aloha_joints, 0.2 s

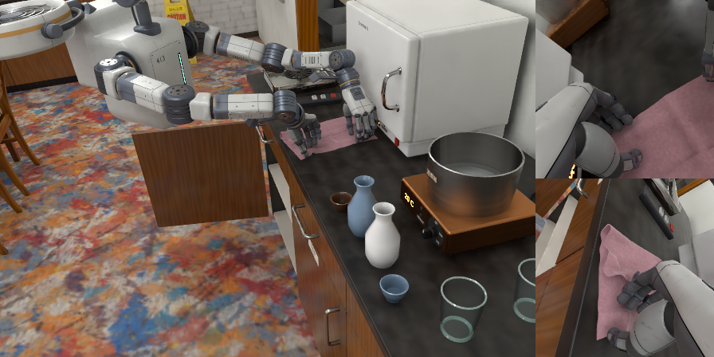R joints 84 9 -88 41 124 -71 -97, 541 30 816, 23 14 -96, -45 89 3, 31, tips 15 23 124, 21 69 125, 4 70 125, -12 70 122, -28 72 110. L joints 69 22 -43 45 65 -67 -26, 635 161 815, 0 -2 -100, -81 58 -1, 31, tips 15 -23 124, 21 -70 125, 4 -70 125, -13 -70 121, -26 -71 108. Torso joints 450. Camera 1138 -977 1494, -50 67 -55, 84 54 -10
[1.203, 0.378, -0.750, 0.785, 1.135, -1.163, -0.462, 0.33, 0.015, -0.023, 0.124, 0.021, -0.070, 0.125, 0.004, -0.070, 0.125, -0.013, -0.070, 0.121, -0.026, -0.071, 0.108, 1.460, 0.156, -1.527, 0.723, 2.163, -1.242, -1.697, 0.32, 0.015, 0.023, 0.124, 0.021, 0.069, 0.125, 0.004, 0.070, 0.125, -0.012, 0.070, 0.122, -0.028, 0.072, 0.110, 0.450]

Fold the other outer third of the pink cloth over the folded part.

[1.198, 0.382, -0.753, 0.787, 1.128, -1.166, -0.451, 0.23, 0.015, -0.028, 0.124, 0.021, -0.065, 0.125, 0.004, -0.065, 0.125, -0.013, -0.066, 0.121, -0.028, -0.065, 0.109, 1.460, 0.144, -1.536, 0.717, 2.151, -1.237, -1.692, 0.23, 0.015, 0.028, 0.124, 0.021, 0.065, 0.125, 0.004, 0.065, 0.125, -0.013, 0.065, 0.122, -0.027, 0.067, 0.110, 0.450]
